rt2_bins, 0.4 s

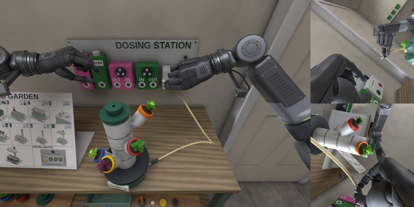R 522 -45 320, 58 63 -52, -73 69 2, 3, tips 16 33 124, 16 57 125, 6 45 62, -10 43 56, -22 42 51. L 528 196 346, 35 -64 -68, -3 72 -69, 12, tips 15 -28 124, 15 -66 125, 6 -43 74, -10 -40 67, -21 -39 60. Base. Head 0 33. Camera 123 1 550, 79 0 -61, 0 -100 0

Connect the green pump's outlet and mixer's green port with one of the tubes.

0 167 151 188 151 119 83 255 130 137 124 130 119 122 128 128 128 128 128 128 128 128 128 135 120 108 116 186 171 222 128 128 128 128 128 128 128 128 128 128 128 128 128 128 128 128 128 128 128 128
